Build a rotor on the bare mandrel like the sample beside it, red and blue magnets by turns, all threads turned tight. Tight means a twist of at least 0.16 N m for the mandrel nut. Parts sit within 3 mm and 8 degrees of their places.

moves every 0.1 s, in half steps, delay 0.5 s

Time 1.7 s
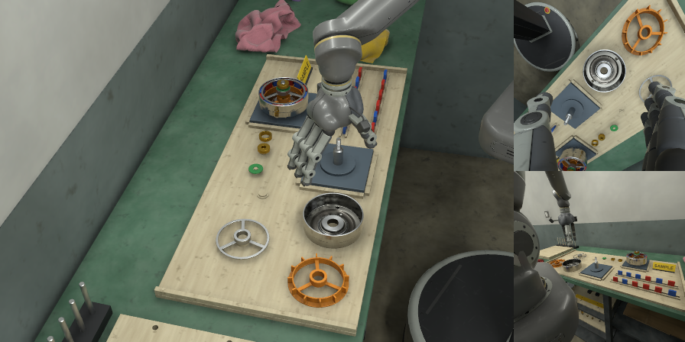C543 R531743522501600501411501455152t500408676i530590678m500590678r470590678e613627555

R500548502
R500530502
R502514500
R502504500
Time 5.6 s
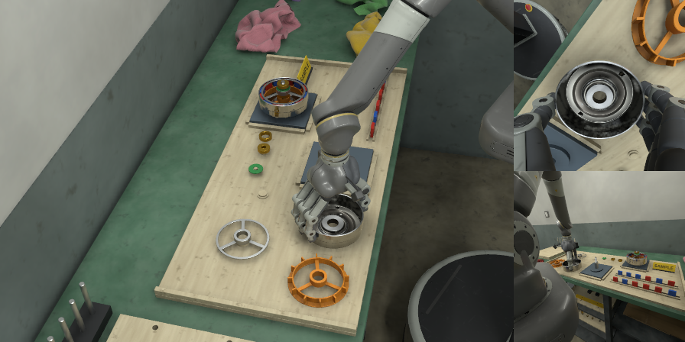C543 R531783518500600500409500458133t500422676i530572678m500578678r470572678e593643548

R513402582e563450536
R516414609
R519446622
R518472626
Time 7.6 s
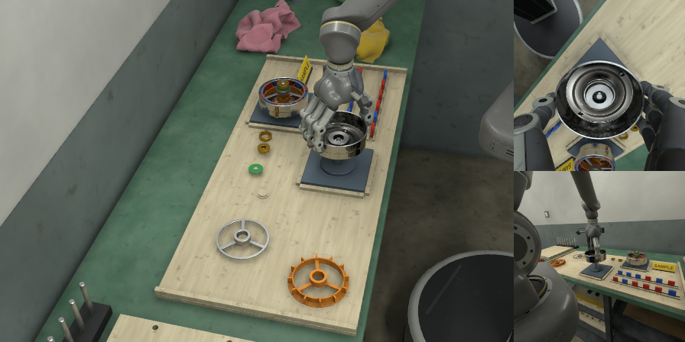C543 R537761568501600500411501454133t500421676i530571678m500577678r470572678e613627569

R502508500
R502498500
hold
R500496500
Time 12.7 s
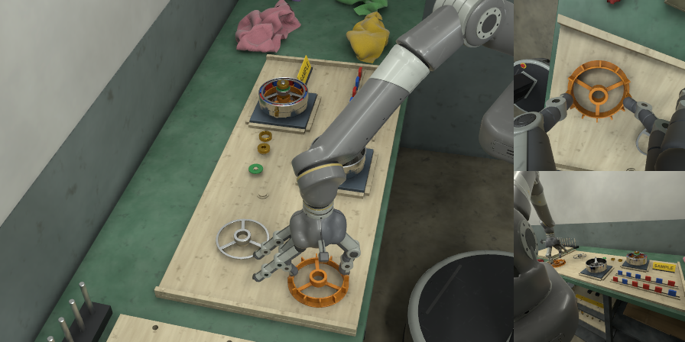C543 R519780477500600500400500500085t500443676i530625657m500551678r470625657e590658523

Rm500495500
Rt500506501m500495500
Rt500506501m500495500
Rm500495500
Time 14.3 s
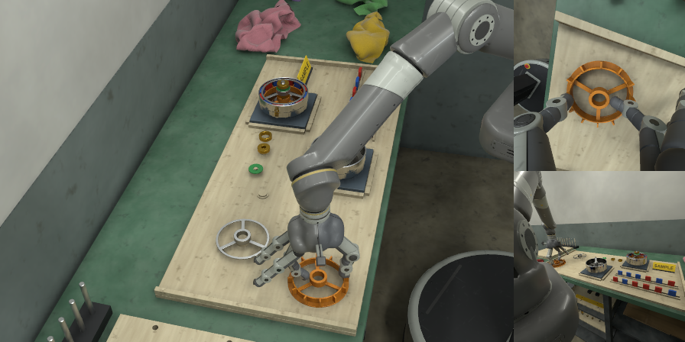C543 R519783477503600500400503500060t500444675i530625657m500528678r470625657e587662523

Rr500496503
Ri500498501
Ri500496503m500493498r500498502
hold
hold
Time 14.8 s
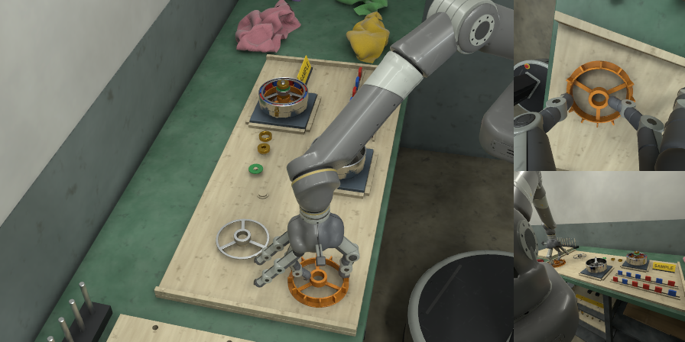C543 R519783477503600500400503500058t500444675i530623658m500525678r470623659e587662523

Rt500508501r500501499
hold
hold
Rr500499500
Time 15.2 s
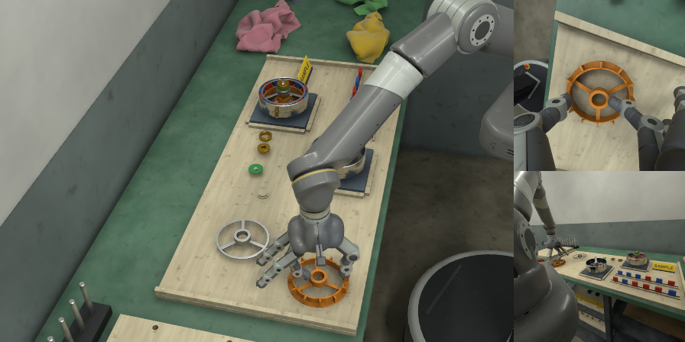C543 R519783477503600500400503500058t500444675i530619662m500525678r470619662e587662523

hold
Rr500498502
R500510500
R502494500
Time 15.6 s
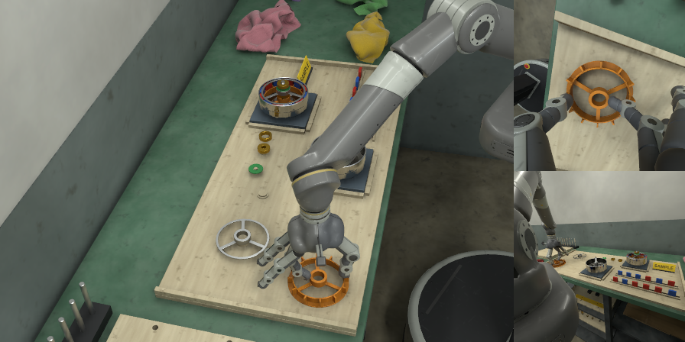C543 R519783477503600500400503500058t500444675i530617663m500525678r470619662e587662523

R503464511r500502499
R505426528t500506500m500494499
R510404558t500506500i500499501m500494499
R516412584t500502500i500508494m500503502r500507494
R512450559t500505500m500499502
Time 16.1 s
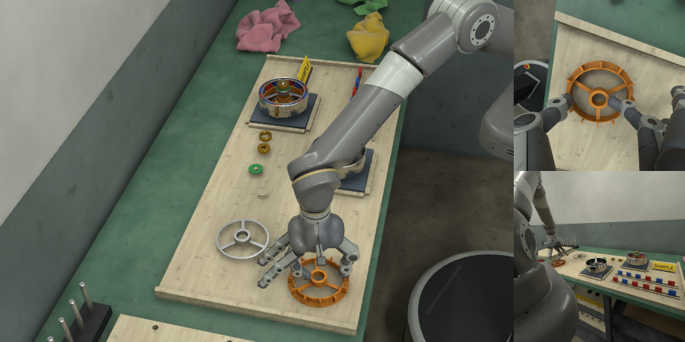C543 R519783477503600500400503500055t500446675i530617663m500524678r470618663e587661523

R503486519t500505500
Rm500496500r500502498
Rt500505500m500495500
Rt500505500m500495500
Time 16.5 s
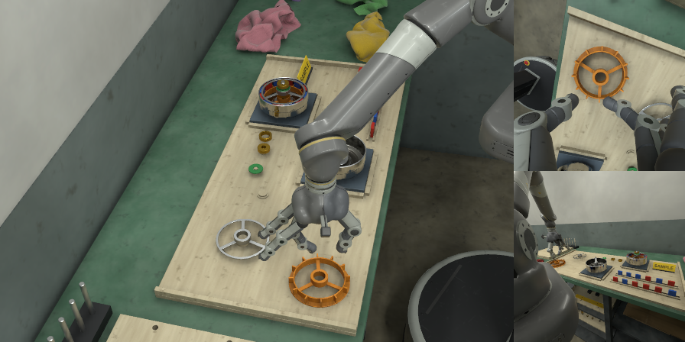C543 R521767486499600500400499501039t500454676i530617663m500515676r470619662e594650528

Rt500505500m500496500
Rt500505500m500495500
R500500500t500505500m500495500
Rt500505500
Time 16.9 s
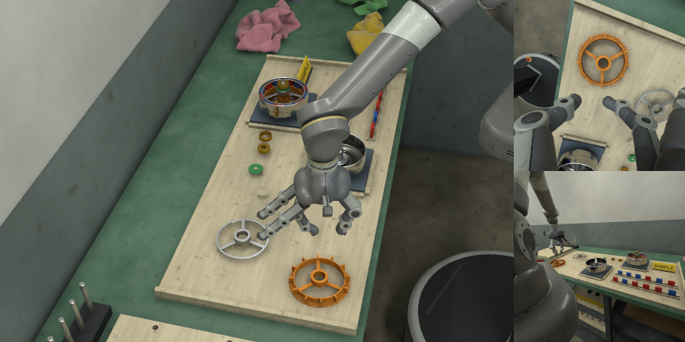C543 R522763491500600500400500501035t500457676i530624658m500516678r470625657e597644533

Rt500505500
Rt500505500
Rt500505500
Rt500505500
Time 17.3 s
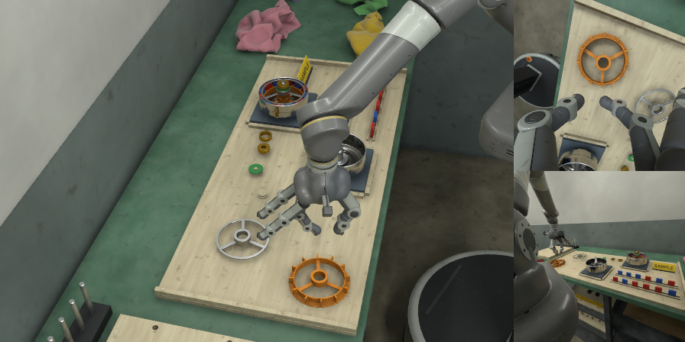C543 R522763491500600500400500501023t500463676i530624658m500509678r470625657e597644533

Rt500505500
Rt500505500
Rt500505500
Rt500505500
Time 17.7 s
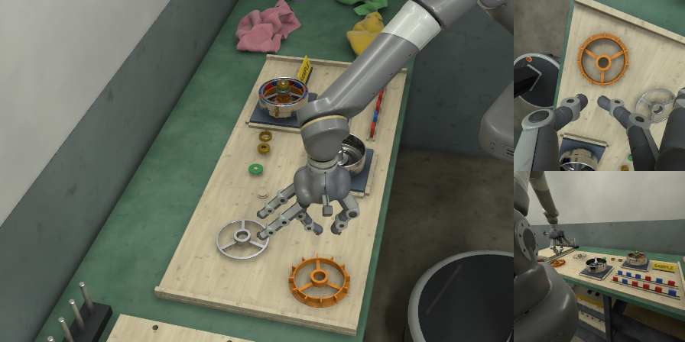C543 R522763491500600500400500501015t500469676i530624658m500507678r470625657e597644533

Rt500505500
Rt500505500
Rt500505500
R500508494t500498500m500514500
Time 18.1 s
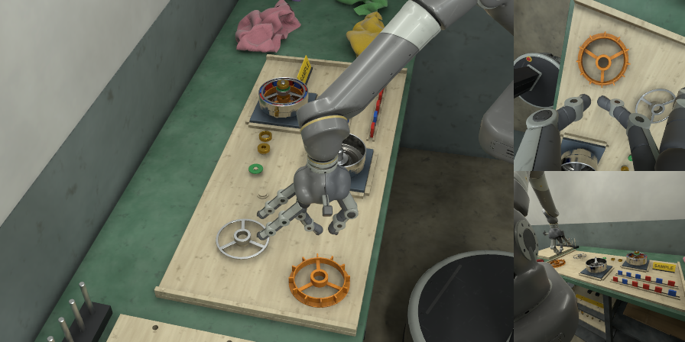C543 R522763491500600500400500501010t500474676i530624658m500507678r470625657e597644533

R496524476t500488500m500523500
R493544455t500479500m500529500
R491564436t500483500
R491562438500498500500m500511500
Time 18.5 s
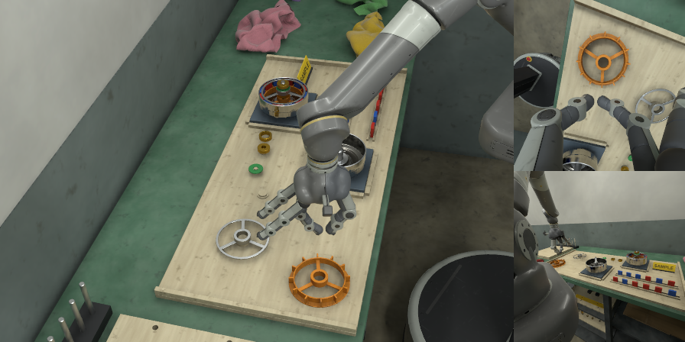C543 R522763491500600500400500501004t500480676i530624658m500507678r470625657e597644533

R495544462
R499524487
hold
R500502500
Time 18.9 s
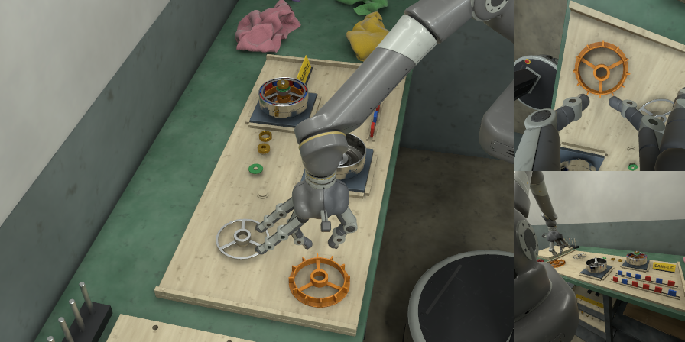C543 R521770484500600500400500501040t500468676i530624658m500531678r470625657e594649529

hold
hold
R502516500t500505500m500495500
R502534500500502500500
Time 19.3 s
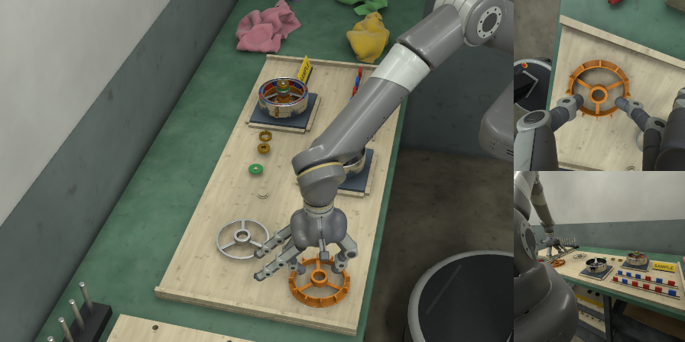C543 R519778477500600500400500500053t500461676i530624658m500537678r470625657e590658523

R500536500t500505500m500495500
R500524500t500505500m500495500
R501510502t500505500m500495500
Rt500505500m500495500
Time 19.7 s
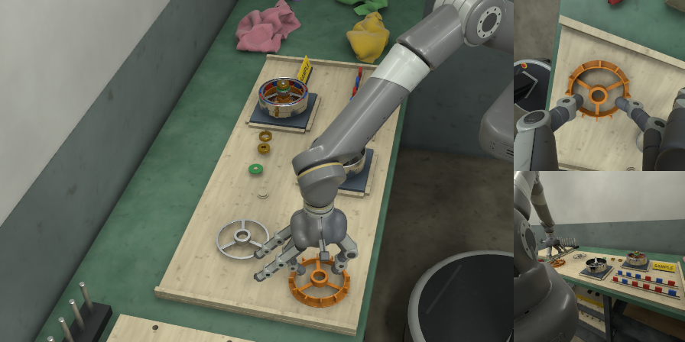C543 R519779477500600500400500500053t500461676i530624658m500537678r470625657e590658523

R500500500t500505500m500495500
Rt500505500m500495500
Rt500504499m500494499r500499501
Rt500513496i500497502m500481493r500495504
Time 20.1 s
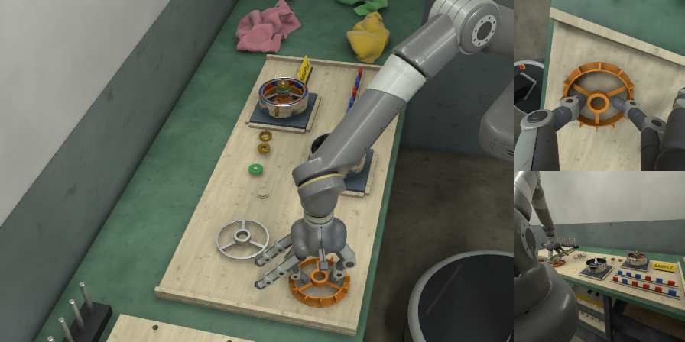C543 R520786477500600500400500501041t500467676i530624658m500531678r470625657e588661522

Rt500522492i500494505m500468486r500493506
R500496500t500525490i500491507m500464483r500493506
R500482500t500525490i500493505m500463483r500492506
R501462504i500495503r500492506
R504436517i500499501r500492506
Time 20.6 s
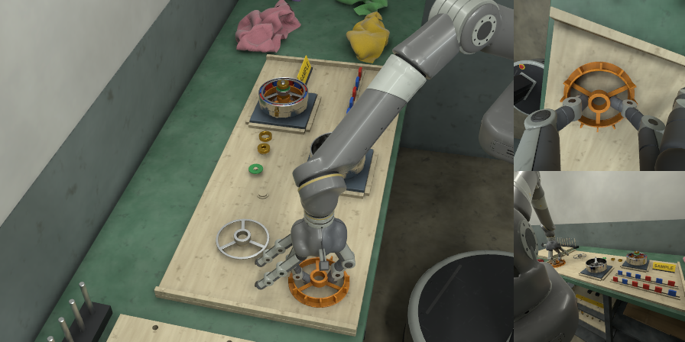C543 R520786477500600500400500501033t500470676i530624658m500527678r470625657e588661522

R507416539i500501499r500492505
R513406571r500492505
R518410601
R522430617r500493504
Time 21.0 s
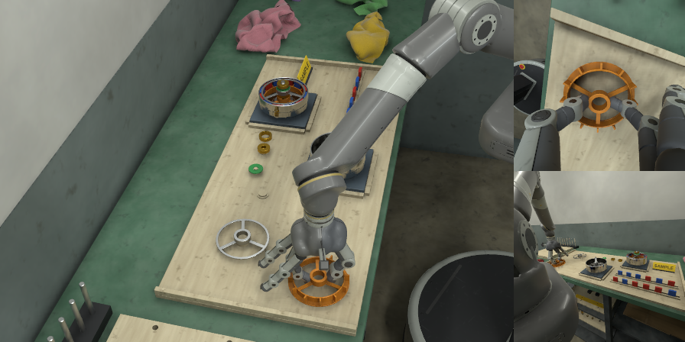C543 R519784477500600500400500501030t500472675i530610669m500525678r470617664e588660522

R525456624
R524480626
R522494627
R524500628i500505497r500498501
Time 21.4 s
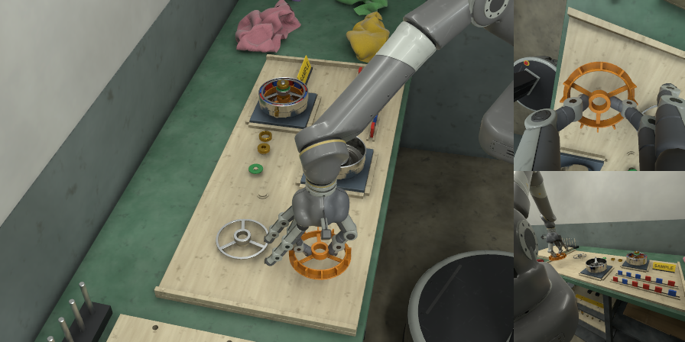C543 R521768485499600500400499501030t500472675i530605672m500525678r470606671e595648529

R524500626
R524500626
R523500623
R523500621
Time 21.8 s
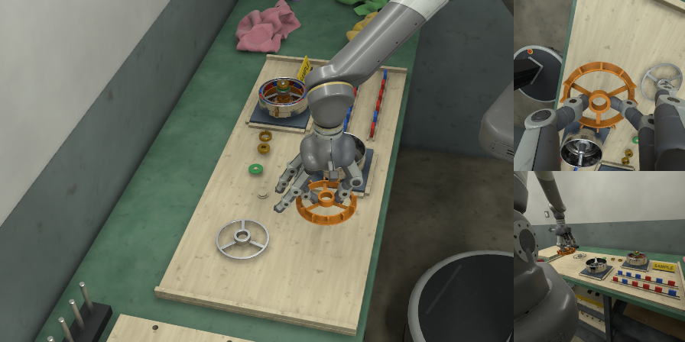C543 R526757512499600500400499501030t500472675i530603674m500525678r470600674e604635544

R523500615
R517502589
R512506561
R505512530
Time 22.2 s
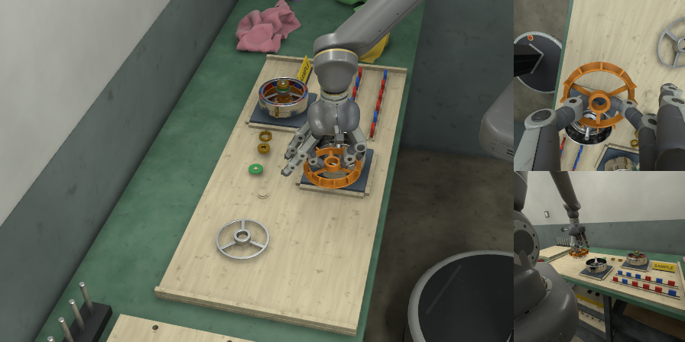C543 R532757540500600500400500501030t500472675i530607671m500525678r470599675e610629556

R502518509
R500512500
hold
R500500500
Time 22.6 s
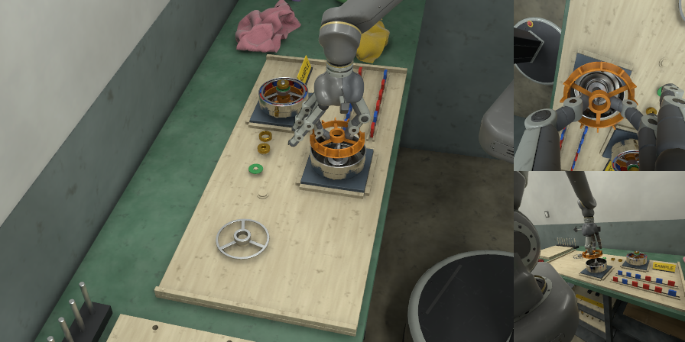C543 R536757564500600499400500501030t500472675i530607671m500525678r470598675e614626564

hold
R500502500
R500512498
R502526499500500502500
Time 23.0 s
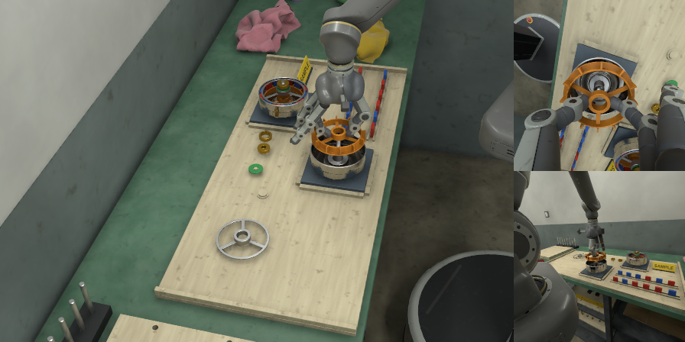C543 R537760568500600500400500501030t500472675i530607671m500525678r470598675e613627566

R502544499
R502558500
R500558500
R498548500
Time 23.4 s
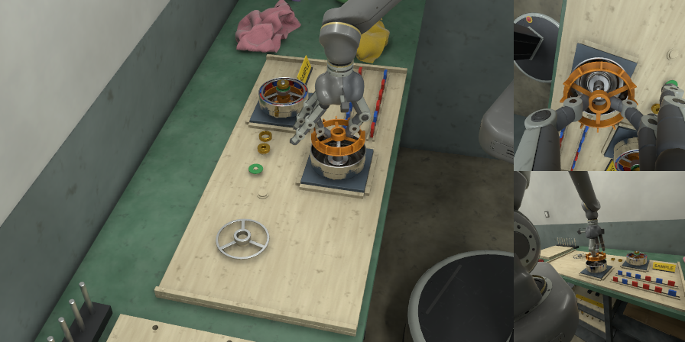C543 R537760568500600500400500501030t500472675i530607671m500525678r470598675e612627565

R500532500e479514493
R500518500
R500508500
hold
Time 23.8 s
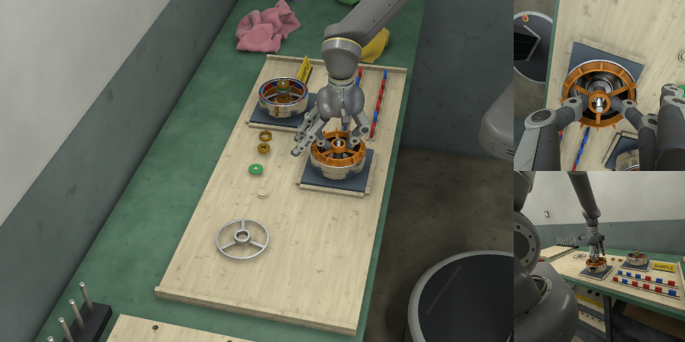C543 R537771568500600500400500501030t500472675i530608671m500525678r470598675e607630566

hold
R500500500
hold
hold
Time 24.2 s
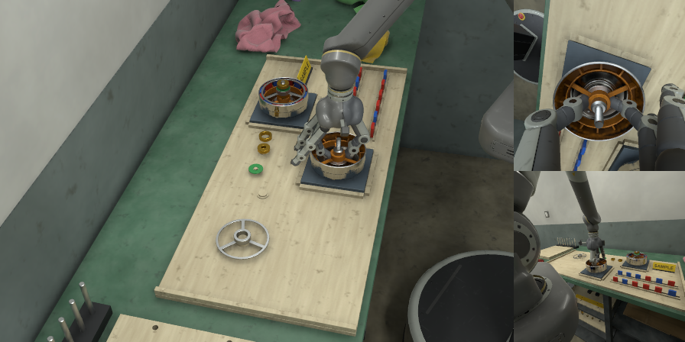C543 R537777568499600500400499501030t500472675i530608671m500525677r470598675e602633565

hold
R500500500
hold
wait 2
Rt500517494m500473490r500499500
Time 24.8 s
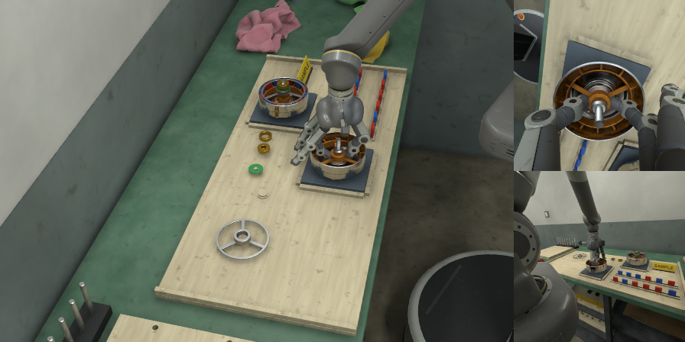C543 R537777568499600500400499501030t500472675i530608671m500525677r470598675e603633565

Rt500505499m500492498
Rt500499500m500501500r500501500
Rt500498500m500502500r500501500
Rt500497500m500503500
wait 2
Ri500506496m500501500r500508495
R500496500t500499500i500507495m500501500r500514491
R500484500m500501500r500520487
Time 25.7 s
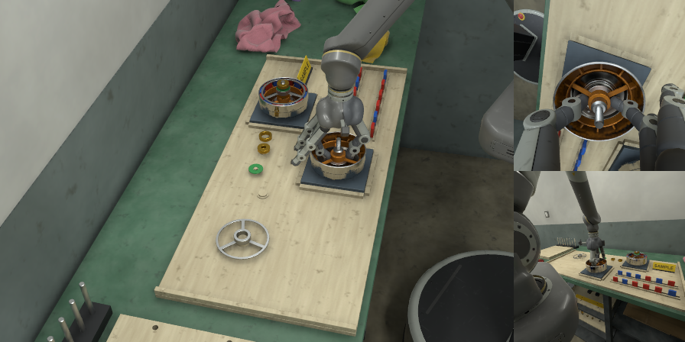C543 R537777568499600500400499501035t500470676i530608671m500528678r470599675e603633565

R500466502t500499500i500511491m500501500r500516489
R501442502m500501500r500511491
R504428507i500509493r500506495
R517442523500504500500i500509492r500505496
R532468543500510502500i500505496
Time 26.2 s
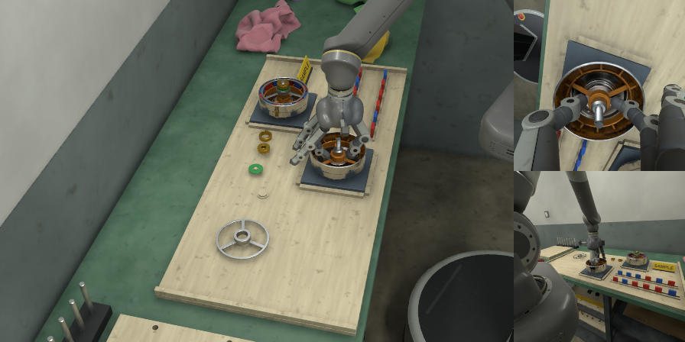C543 R537777568499600500400499501039t500468676i530611668m500530678r470605671e603633565

R553488569500514502500i500503497r500503497
R568502589501518502500
R574524599501520502500i500501499r500503497
R573544597501520502500i500504496
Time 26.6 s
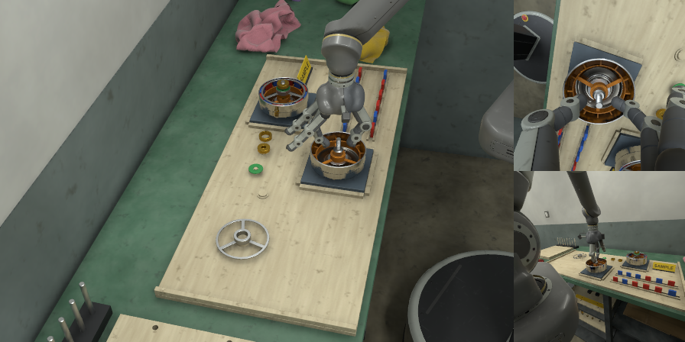C543 R538765568499600500400499501040t500467676i530619662m500531678r470620661e610628565

R561560584501518502500i500504496
R548564562501514502500
R528548536
R513528516500504500500i500503497
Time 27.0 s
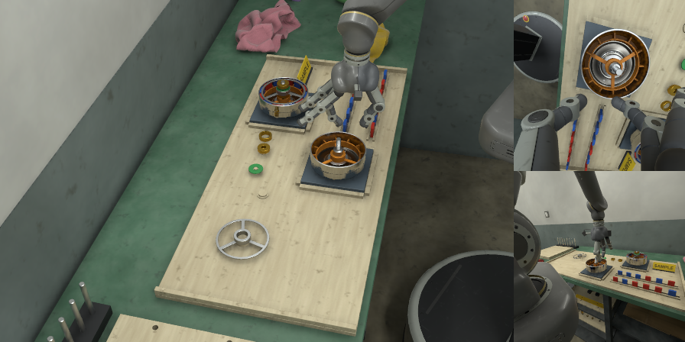C543 R549761583497600500401497511041t500467676i530622659m500531678r470622659e620623569

R503512503i500503497
hold
hold
Rt500501500m500499500r500502498
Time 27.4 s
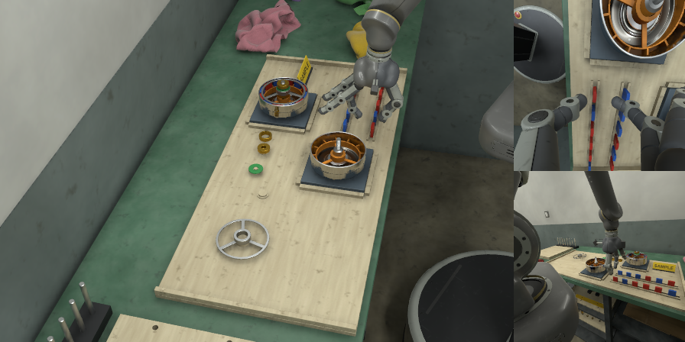C543 R562773601495600501403495524041t500467676i530622659m500531678r470622659e619625576

Rt500505500m500495500
hold
Rt500505500m500495500r500503497
Rt500505500m500495500
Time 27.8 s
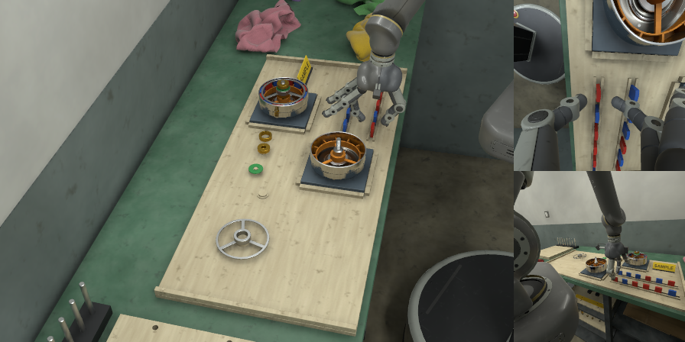C543 R564777603495600501404495526041t500467676i530621660m500531678r470622659e617626578

Rt500503499i500503497m500495499r500503497
Rt500510497i500500499m500484495r500500499
Rt500504499i500503497m500495498r500504497
Rt500508498i500501499m500489497r500501499
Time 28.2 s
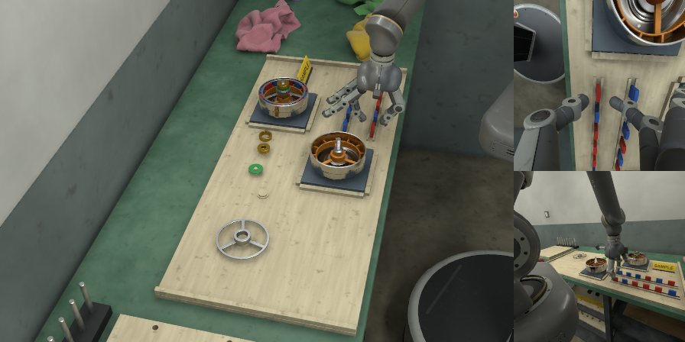C543 R564777603495600501404495526033t500471676i530621660m500527678r470621660e617626578

Rt500497502i500507494m500508503r500503497
Rm500508503r500505496
Ri500505496r500508493
Ri500503497
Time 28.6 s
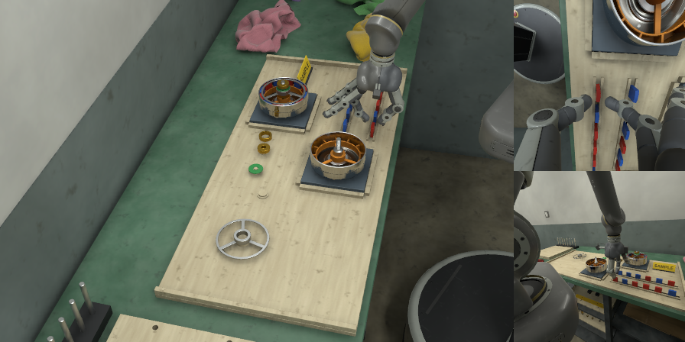C543 R564777603495600501404495526015t500477674i530618662m500516675r470619662e617626578

Rt500501500m500500501r500504496
R500508500t500505500m500496500
R500522500m500495500
R500526498t500505500m500494500
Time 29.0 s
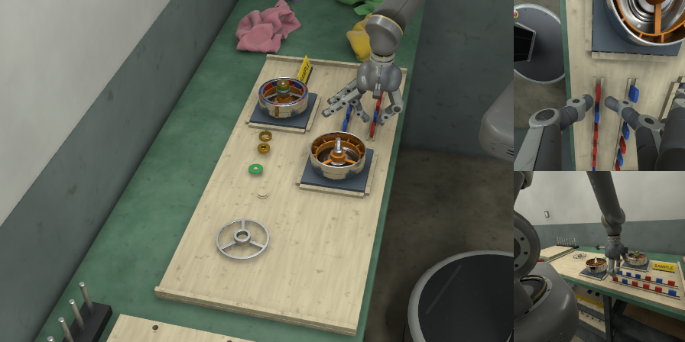C543 R564777603495600501404495526020t500477676i530623659m500521677r470619662e617626578

R500522498t500505500m500495500
R500514498t500505500m500495500
Rt500505500m500495500
Rt500505500m500495500
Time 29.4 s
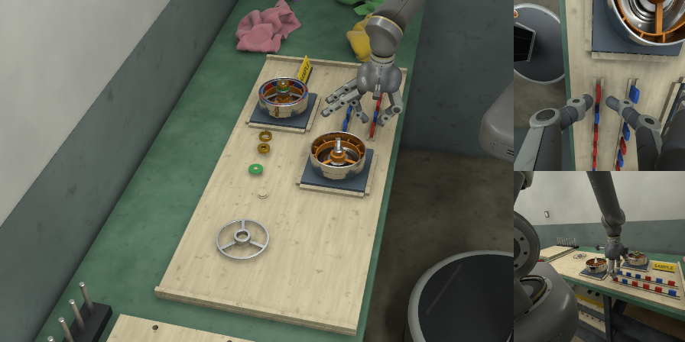C543 R564779603495600501404495526018t500478676i530625657m500520678r470625657e616626578

Rt500505498i500499501m500492497r500499501
Rt500513494i500493506m500478489r500494505
Rt500521488m500466480r500493506
R500490500t500522488i500492506m500465479r500492506
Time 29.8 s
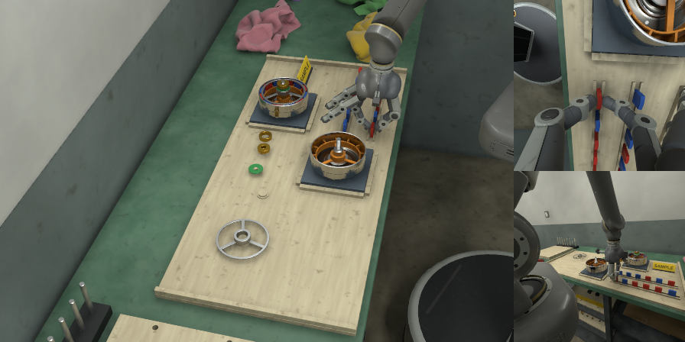C543 R564783602495600501404495526007t500484676i530625657m500514678r470625657e613628580

R500476500t500523488i500492506m500464479r500492506
R495456495502498500500t500522489i500492506r500492506
R487434486502496500500i500492505r500492505
R469420469502490499500i500492505r500492505
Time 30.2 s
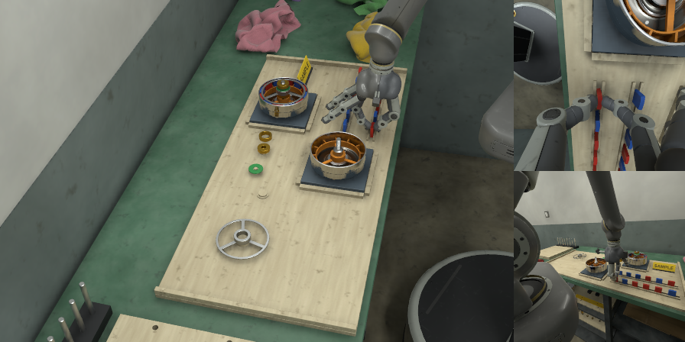C543 R564783602495600501404495526003t500486676i530621660m500512678r470622659e613628580

R448416452502480499500i500492505r500492505
R430422435504474499500i500492505r500492505
R420428424507472498500i500492505r500492505
R417448419507470498500i500494503r500492504
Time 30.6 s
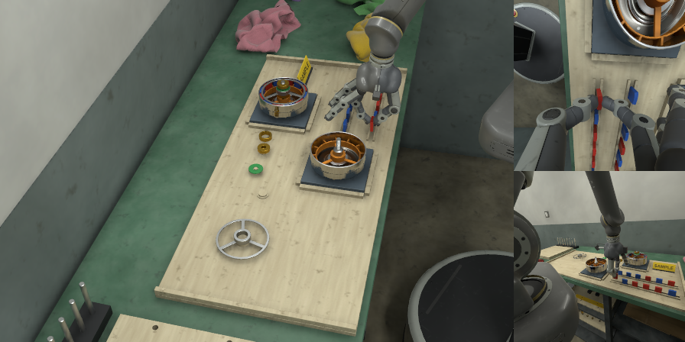C543 R563776601494600502403494525002t500487675i530612667m500512678r470612667e617626578

R417474419506470500500
R419500422504470501500
R422518425504472501500i500497501r500498501e441528473
R435536438504476501500
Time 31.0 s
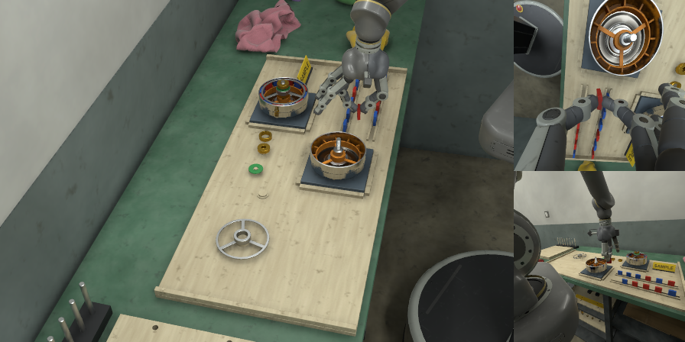C543 R550758590494600504401494509002t500487675i530602673m500512678r470602673e625622570

R453550455503482503500
R473548475501490502500
R490532491
R500516500500498502500
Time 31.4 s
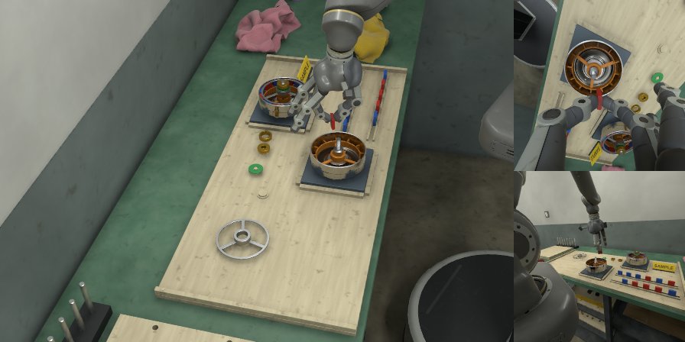C543 R532753572494600507401495486002t500487675i530597675m500512678r470596676e617625566

hold
R501500502500500502500
hold
hold
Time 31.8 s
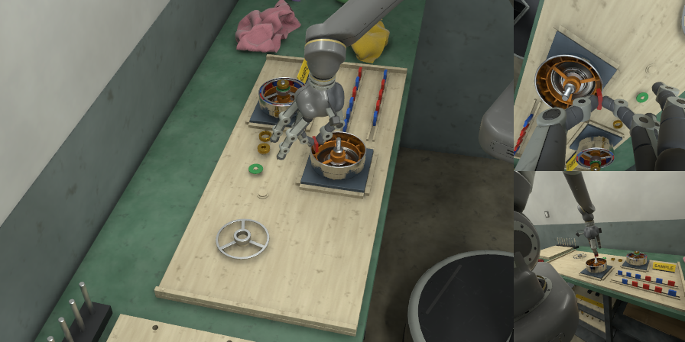C543 R523763564493599509403496475002t500487675i530595676m500512678r470595676e605632561

hold
R502504500499498506500
R502510500496494507500
R502520500497496505500
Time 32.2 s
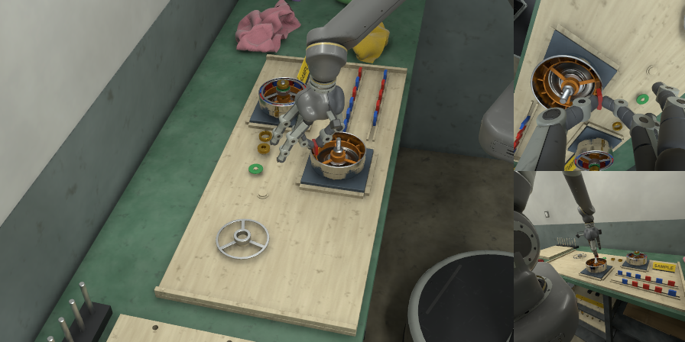C543 R523764564492599509404494474002t500487675i530595676m500512678r470595676e604632561

R500530500
R499524496
R501512494
R503506497
R502506500
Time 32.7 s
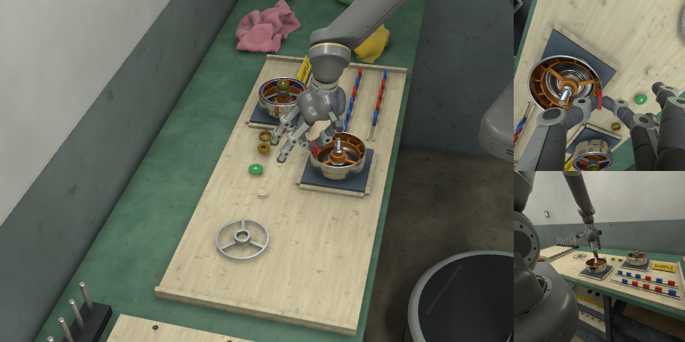C543 R523765564489599507404491472002t500487675i530595676m500512678r470595676e605632562

hold
hold
Rt500517492m500472485
Rt500506498m500490496
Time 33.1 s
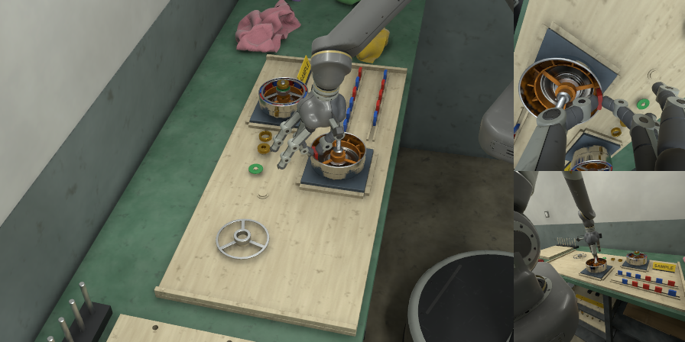C543 R523770563488599507404490472002t500487675i530595676m500512678r470595676e603633562

Rt500499500m500501500
Rt500498500m500502500
Rt500497500m500502500
Rt500496500m500503500
